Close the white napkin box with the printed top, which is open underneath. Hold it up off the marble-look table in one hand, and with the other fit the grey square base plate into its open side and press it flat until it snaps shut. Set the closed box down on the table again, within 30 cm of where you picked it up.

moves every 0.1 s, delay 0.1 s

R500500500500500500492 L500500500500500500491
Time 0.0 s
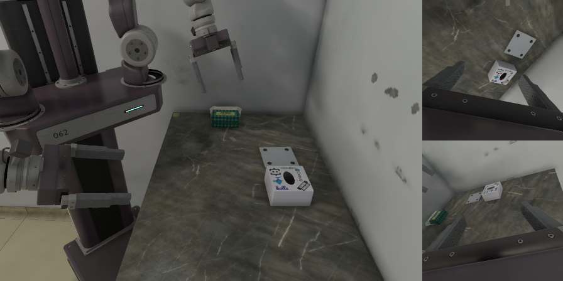C533 R455594362586534537532520407110e392509349 L508582453531592476594475524110e434483466

R494511503496499498500 L506507501499499501500
R484528506490498494485 L515517503498497502483
R478537507485497492500 L523525504498495503500
R479538508484497491493 L525527504498495503492
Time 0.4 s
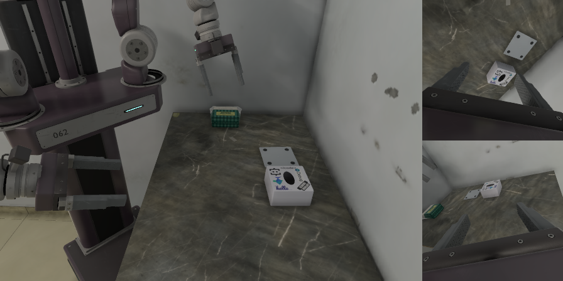C533 R449604364588532535535505406095e389519342 L513588454529592475593479528093e446483467

R481536508484497491500 L526526504498496503500
R482533508483497492494 L526525505498496503494
R483530509483497492500 L526525505498496503500
R485527509484497492494 L526525505498496502493
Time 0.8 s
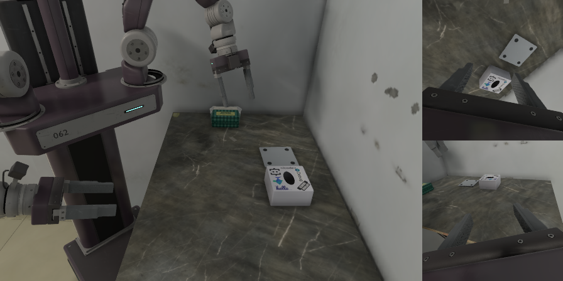C533 R442617367591529531537482409082e383533334 L523598455525593474593484534079e462485468

R487525508484498492500 L526524504498496502500
R488524507483498492494 L527524504498496502494
R489522508483498492500 L527524504498496502500
R490520508483498492495 L528523504498496502494
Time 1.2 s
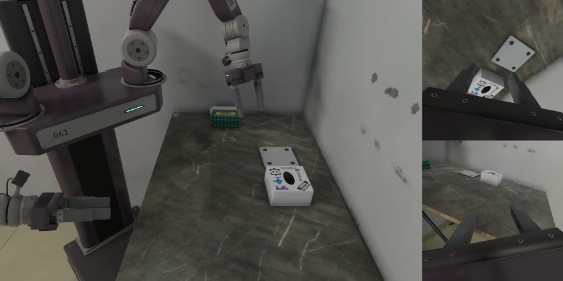C533 R436629370593523527535453419070e371553331 L535610457522593472591490540066e483494472

R491518508483498492500 L528523504498496503500
R491517508484498492494 L528523504499496503495
R492515508484498492500 L528523504499496502500
R493514507483499492495 L528523504499496502496
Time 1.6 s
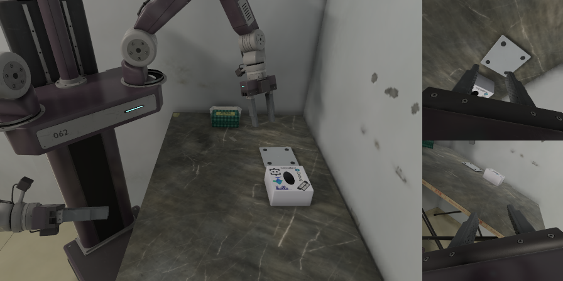C533 R433635373595518525530433432059e365563332 L545619459519594471590495544055e493502473

R494513507483499492500 L527521504499497502500
R495513508484499493496 L525520504499497501497
R496512508484499493500 L521517504499497501500
R496510508483499492500 L518513503499498501500
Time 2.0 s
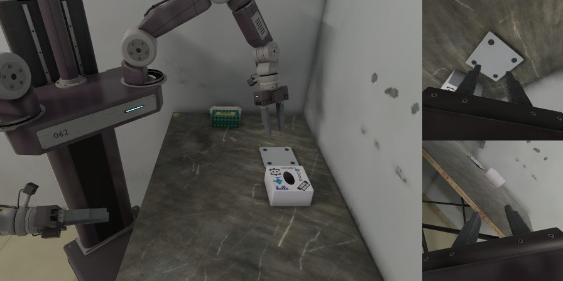C533 R431642377597511522521414453050e358576336 L557629460517594470587499548048e505517475

R497507506487499494500 L512508502
R498503502
hold
hold
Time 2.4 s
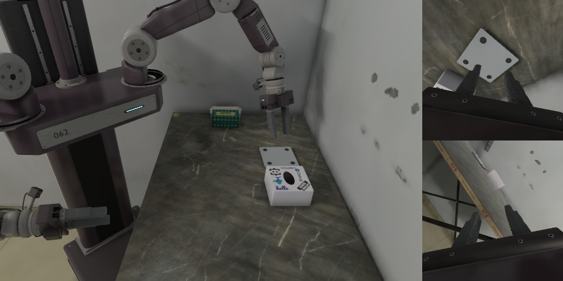C533 R430643378597509522516408464050e356580338 L560632461517594470587500549048e507520475

hold
hold
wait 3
R498502503495499497496 L500511493
R498505505490499495493 L500523486
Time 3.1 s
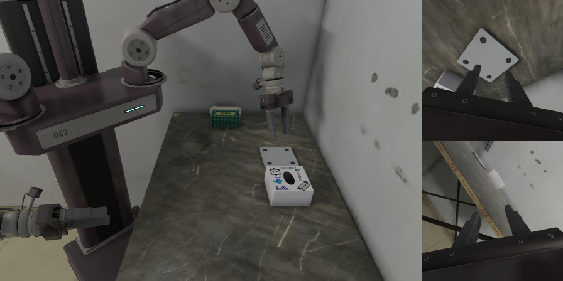C533 R430643378597509522516408464050e356581338 L560632461517594470587500549048e507521475

R498507506487500494500 L500528483
R497507506487499494496 L501525485
R496507506487499494500 L500520488
R496507506487499494497 L500516491
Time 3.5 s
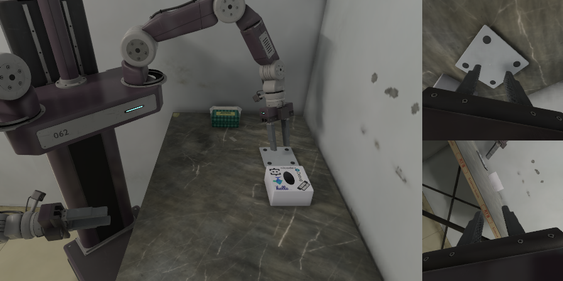C533 R429647381597504522508402482039e354587342 L561643454517594470587500549048e511529471

R496507506488499495500 L500512493
R497507505489499495500 L500508495
R498505503493499497500 L499504497
R499502501497499499500
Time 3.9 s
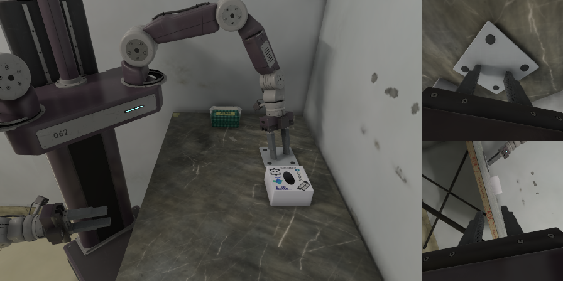C533 R428650383597500523500400499036e352591345 L561648451517594470587500549048e512532470

hold
hold
L488501500500503500500
L467502501500510500500
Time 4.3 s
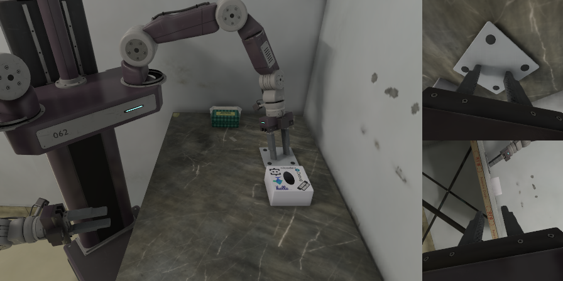C533 R428650383597500524500400500036e353591345 L560648451517594470587500549048e512531470

L451502498500515501500
L444502493500518501500
L445502486500519501500
L447502481500519501500
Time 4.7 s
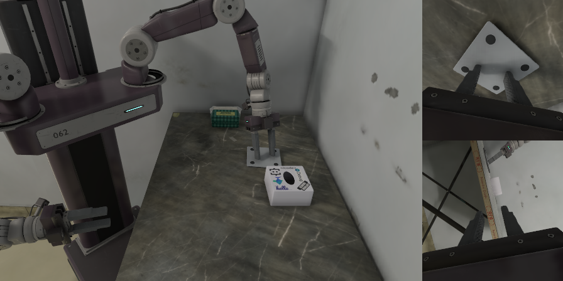C533 R428650383597500524500400500036e353591345 L541648449511594467596499529048e509525470

L448502476500519501500
L450502472500518501500
L451502470500518501500
L453502468499518501500
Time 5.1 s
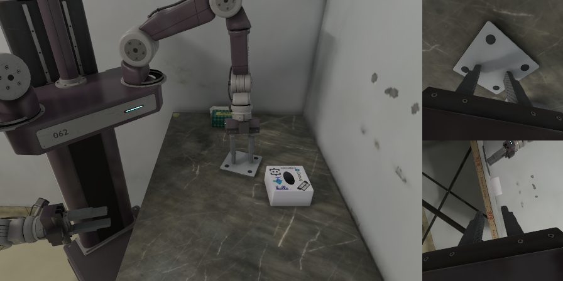C533 R428650383597500524500400500036e353591345 L521648439502594466600499503048e507521461

L454502467499518501500
L454502466499518501500
L455502466499517501500
L456502466500517501500
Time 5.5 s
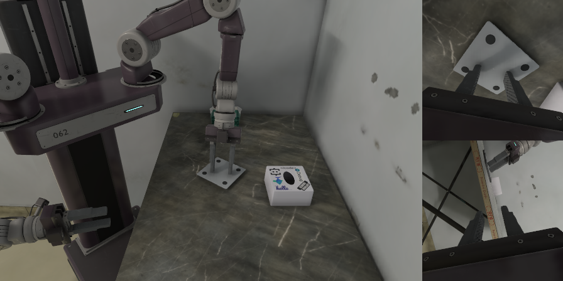C533 R428650383597500524500400500036e353591345 L502648426493594467598500478048e504520447

L456502465500517501500
L455502465499517501500
L455502466499517501500
L456502467499517501500
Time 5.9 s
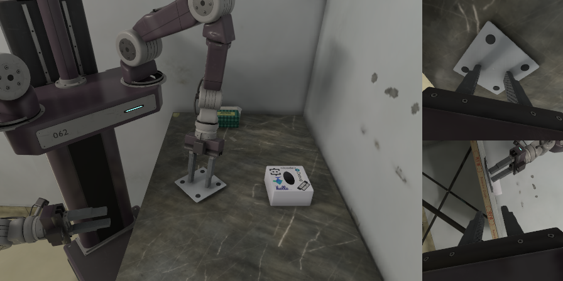C533 R428650383597500523500400500036e353591345 L485648411485594470589500455048e495520429

L456502467499517501500
L455502468499516501500
L455502469499516501500
L457502471499516501500
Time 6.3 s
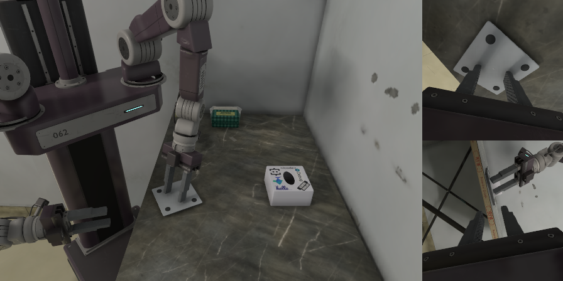C533 R428650383597500524500400500036e353591345 L469648399479594474578500438048e483520417

L462501475499514501500
L469501480499511501500
L479501486499508501500
hold
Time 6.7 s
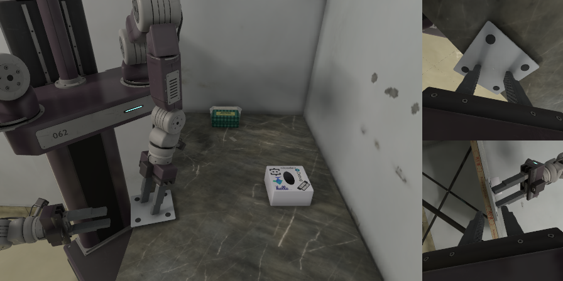C533 R428650383597500524500400500036e353591345 L453648389475594479565500424048e469520408

hold
hold
R514499505500502500497 L500502500
R527499508500503500493
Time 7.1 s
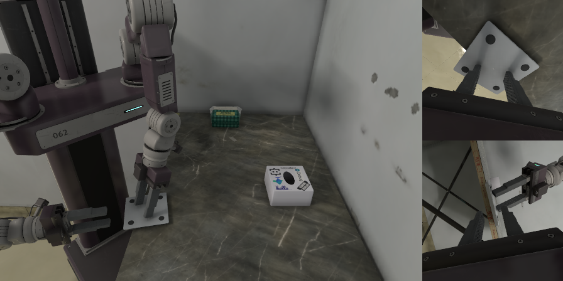C533 R428650383597500524500400500036e353591345 L451648387473594479562500421048e467520407

R529500509
R524501507500501500492
R518501505
R513500504
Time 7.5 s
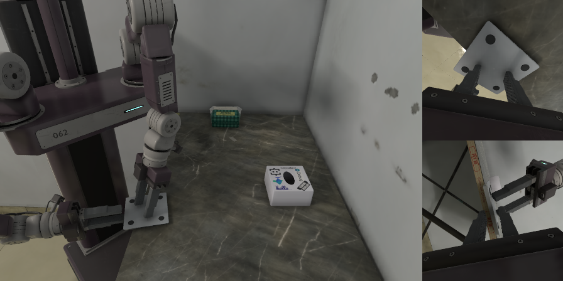C533 R439650386598500521500400500026e371594343 L451648387473594479562500421048e467520407

R508499502
hold
hold
R500500500500501500474
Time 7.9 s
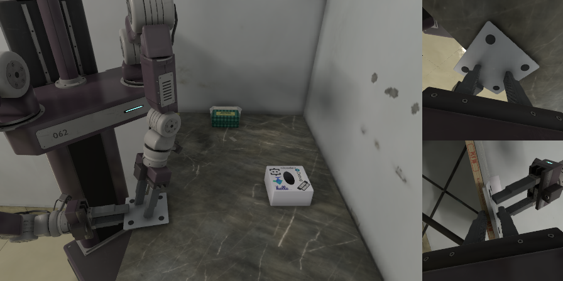C533 R442650387598500521500400500026e375594342 L451648387473594479562500421048e467520407

hold
R500500501
hold
hold
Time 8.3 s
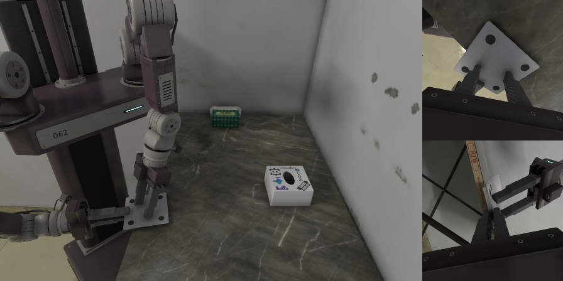C533 R442650387598500520500400500008e375594343 L451648387473594479562500421048e467520407

hold
L508489500
L517479501
L526479504500498500500
L531487507500496500500
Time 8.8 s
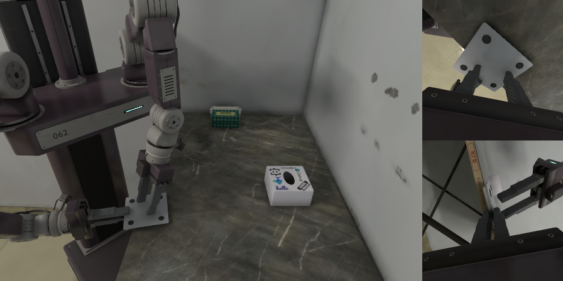C533 R442650387598500520500400500008e374594343 L454644387473594479562500421048e469517411

L534493508500495499500
R501497500 L535496508500495499500
R504483498501499502500 L535496508500495499500
R509468495503499503500 L535497509500494499500
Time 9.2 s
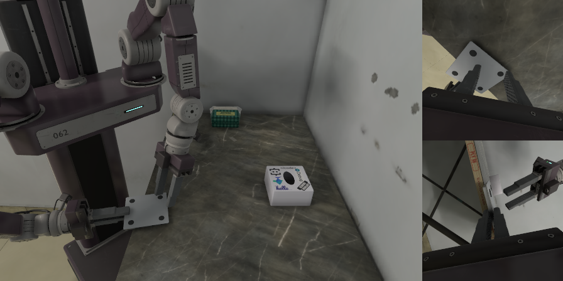C533 R442649386598500520500400500008e376591341 L470640391475594477567500426048e480513419

R518466490506499506500 L536497509500494499500
R526471485509498509500 L536497509500494499500
R531474483511498511500 L536497509500494499500
R533475482511499511500 L535497509500494499503
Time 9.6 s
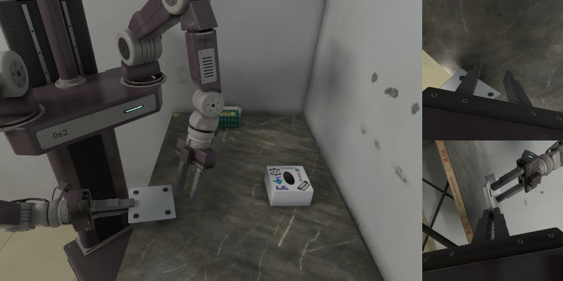C533 R449637382597508523510401492008e389577336 L483639394478594475573499432048e485514424

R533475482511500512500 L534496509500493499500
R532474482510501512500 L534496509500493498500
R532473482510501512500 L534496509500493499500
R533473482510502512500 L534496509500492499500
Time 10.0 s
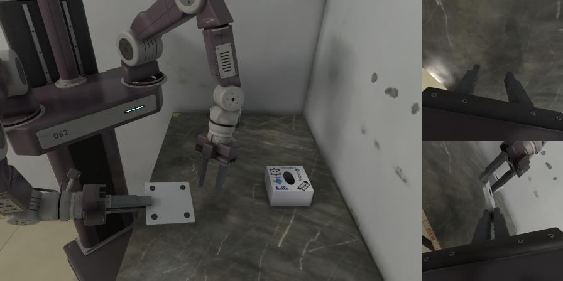C533 R463627375594522526528407477008e408552338 L498637397481594473579498439051e492514431

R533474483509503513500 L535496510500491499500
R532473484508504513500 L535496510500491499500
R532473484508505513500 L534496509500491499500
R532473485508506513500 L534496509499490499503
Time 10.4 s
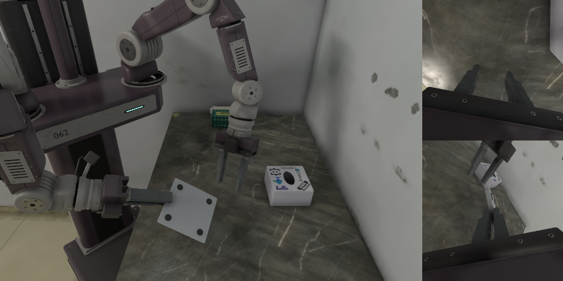C533 R477616367589536527544418464008e416528349 L513636401485594471586498449051e497516436

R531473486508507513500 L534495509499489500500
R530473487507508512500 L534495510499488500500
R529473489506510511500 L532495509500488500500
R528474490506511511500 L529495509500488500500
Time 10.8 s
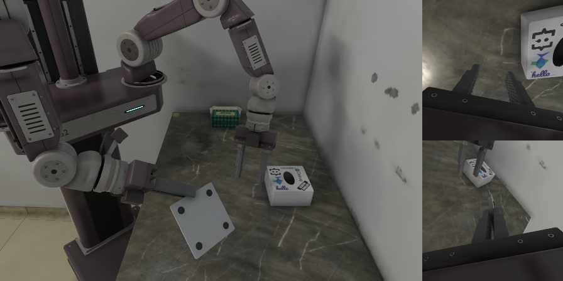C533 R492604361582552523556434449008e417509365 L530634405490594467594498465054e502519443

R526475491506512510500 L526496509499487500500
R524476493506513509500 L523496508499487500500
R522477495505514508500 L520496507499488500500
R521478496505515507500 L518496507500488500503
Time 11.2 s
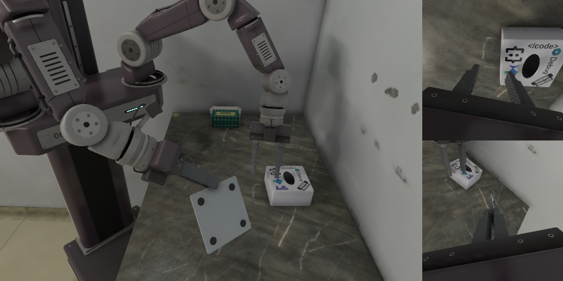C533 R504594357577562514554448434008e417503374 L541633409495593465599499483054e504521447

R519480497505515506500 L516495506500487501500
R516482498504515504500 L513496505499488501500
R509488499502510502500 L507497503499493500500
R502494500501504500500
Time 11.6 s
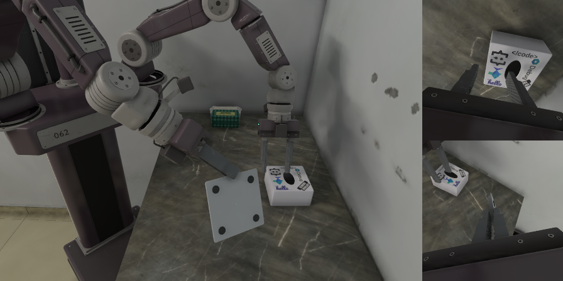C533 R512586356574568502543456421008e417501380 L548632411500593463600500500057e505521449

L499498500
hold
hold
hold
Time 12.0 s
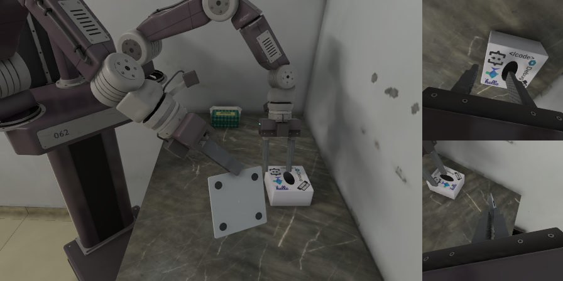C533 R512586356574568502542456420008e417501380 L548631411500593464600500501057e505521449

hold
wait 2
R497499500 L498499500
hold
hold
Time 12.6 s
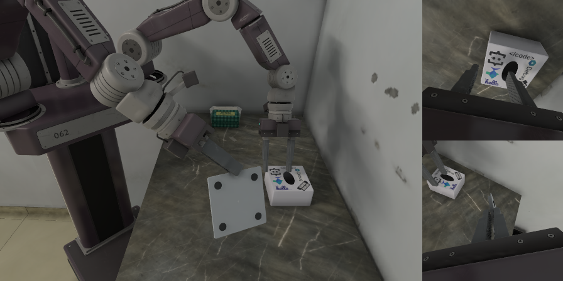C533 R512586356574568502542456421008e417501380 L548631411500593464600500501057e505521449

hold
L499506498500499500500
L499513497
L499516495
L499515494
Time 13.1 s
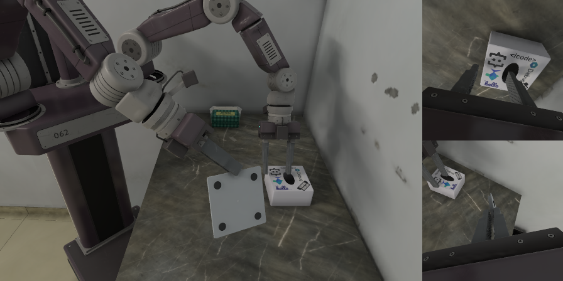C533 R512586356574568502542456421008e417501380 L548635411500593464600500501057e507525447

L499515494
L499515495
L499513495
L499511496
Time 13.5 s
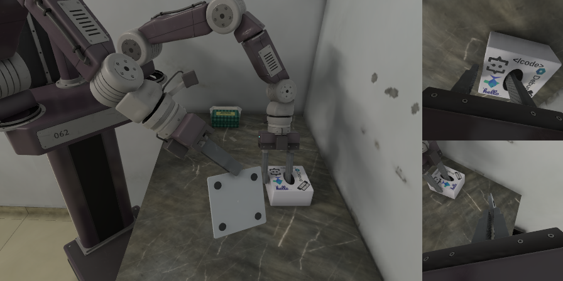C533 R512586356574568502542456421008e417501380 L548642408500593464600500501057e508530445

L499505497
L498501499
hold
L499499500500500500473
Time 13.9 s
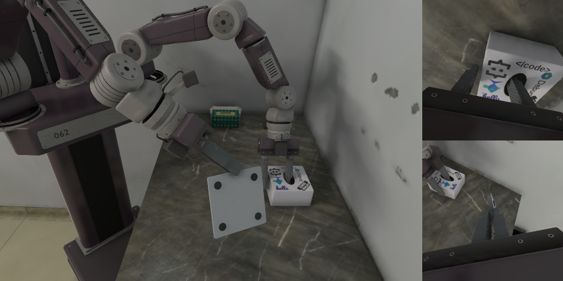C533 R512586356574568502542456421008e417501380 L548644407500593464600500501057e509532445

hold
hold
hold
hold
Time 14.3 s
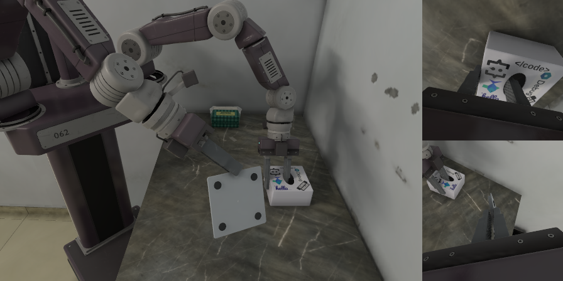C533 R512586356574568502542456421008e417501380 L548645407500593464600500501044e509532445

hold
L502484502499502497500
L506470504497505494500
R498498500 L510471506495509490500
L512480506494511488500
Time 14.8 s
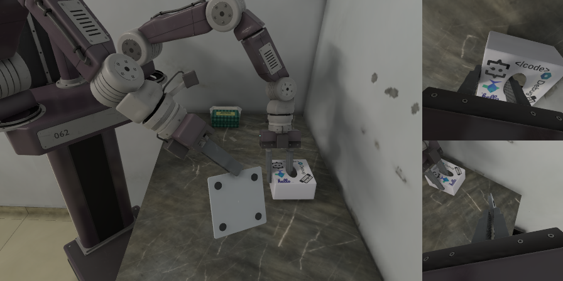C533 R512586356574568502542456421008e417501380 L550636408505591460600492494044e507525448

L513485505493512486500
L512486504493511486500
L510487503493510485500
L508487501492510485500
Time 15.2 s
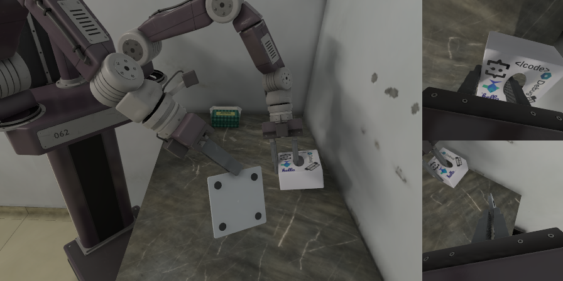C533 R512586356574568502542456421008e417501380 L556631410514586451595474482044e507523452

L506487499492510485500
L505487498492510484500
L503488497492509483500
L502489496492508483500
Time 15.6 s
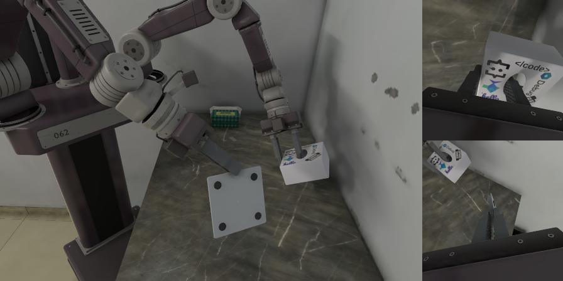C533 R512585356574568502542456421008e417501380 L558626410525575439583451474044e507522456

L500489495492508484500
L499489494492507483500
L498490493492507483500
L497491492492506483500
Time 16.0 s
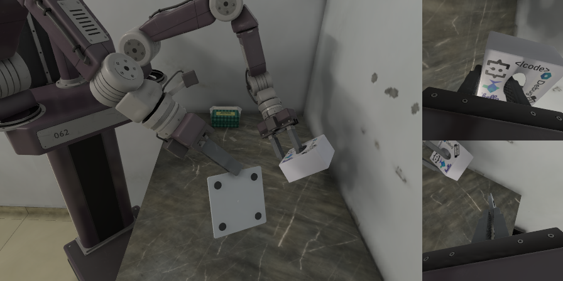C533 R512585356574568502542456421008e417501380 L559622407534560428566430473044e508523459

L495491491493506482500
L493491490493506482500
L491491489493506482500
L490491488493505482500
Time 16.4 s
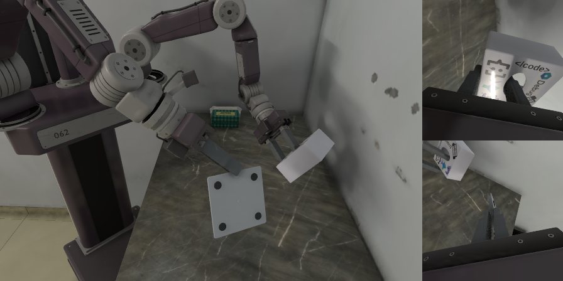C533 R512586356574568502542456421008e417501380 L557619403540543419543413476044e511528461

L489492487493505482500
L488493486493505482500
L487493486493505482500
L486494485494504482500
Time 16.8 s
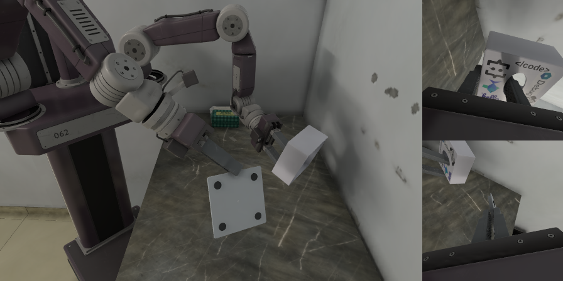C533 R512585356574568502542456421008e417501380 L553616398543523413518403483044e513536459

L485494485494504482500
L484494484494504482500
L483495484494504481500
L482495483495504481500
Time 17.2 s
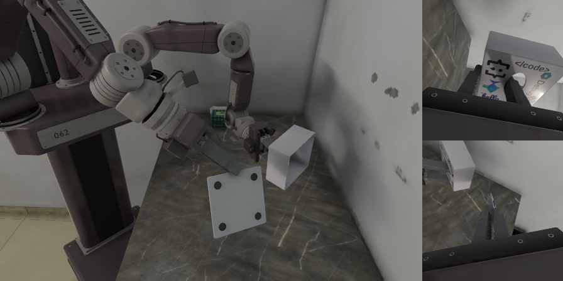C533 R512585356574568502542456421008e417501380 L546614390541502409487401492044e515549453

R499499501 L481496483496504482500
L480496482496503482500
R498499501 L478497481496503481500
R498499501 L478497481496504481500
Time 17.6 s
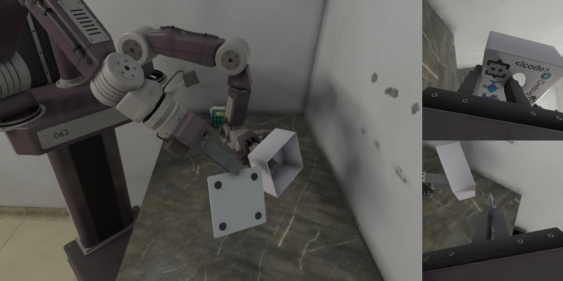C533 R512586357574568502542456421008e417501380 L540613384536488408464407498044e514556448

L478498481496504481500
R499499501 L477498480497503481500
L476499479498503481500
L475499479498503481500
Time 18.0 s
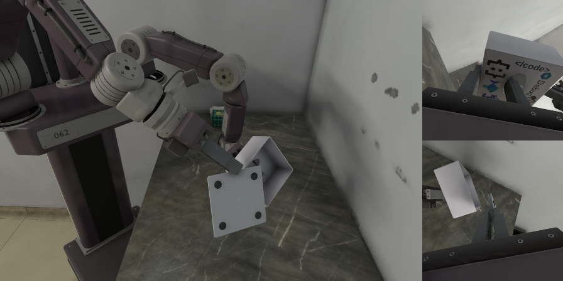C533 R512586357574568502542456421008e417500380 L531613375526474407439421505044e510566441

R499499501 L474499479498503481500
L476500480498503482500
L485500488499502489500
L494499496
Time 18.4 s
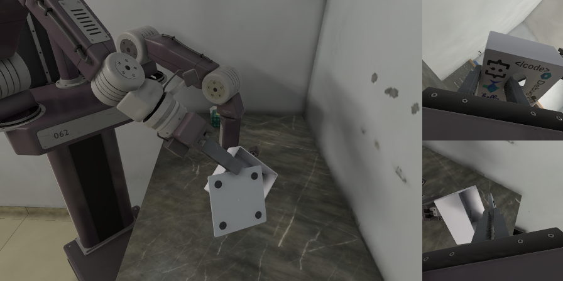C533 R512586357574568502542456421008e417500380 L521613366514466407420440510044e505573433

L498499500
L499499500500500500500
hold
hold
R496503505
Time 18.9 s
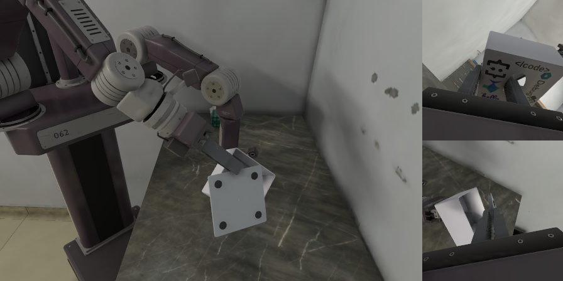C533 R512586357574568502542456421008e417500380 L521613366513466407420441510044e505573433

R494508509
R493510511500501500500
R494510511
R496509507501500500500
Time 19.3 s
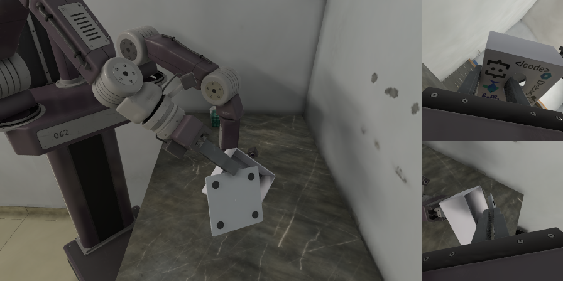C533 R511588360574568501542456420008e417500381 L521613366514466407420441510044e505573433

R498509502
R499507498
R499505498500500500510
R498502499500500500506
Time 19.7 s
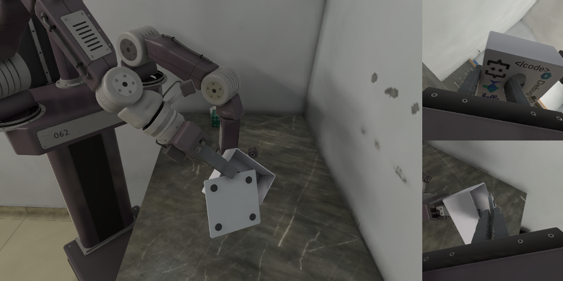C533 R510592361574568502542457420008e419502381 L521613366513467407420440510044e505573433

hold
hold
hold
R495496500
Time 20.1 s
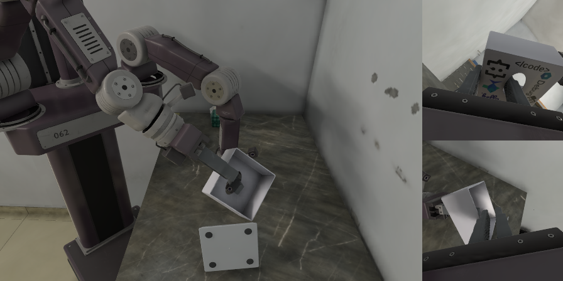C533 R510593361574568502542457420014e419502380 L521613366514466407420441510044e505573433

R490491500
R487489500
R489490500500500500495
R500494496501497502500
